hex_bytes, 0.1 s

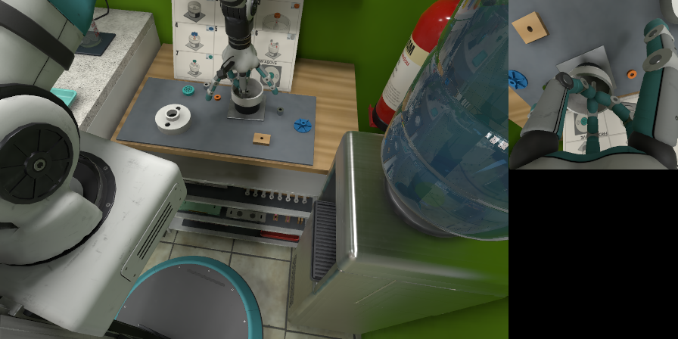R -30 604 697, 0 100 0, -16 0 99, 3, tips 0 -8 133, 99 -32 139, 7 7 133, -7 8 133, -99 -32 140. Base. Camera 704, 1 83 55, 100 -2 0

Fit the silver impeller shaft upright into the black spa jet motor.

7F6806822800800800FFF800800800800800800800800800800800800800800800800800800
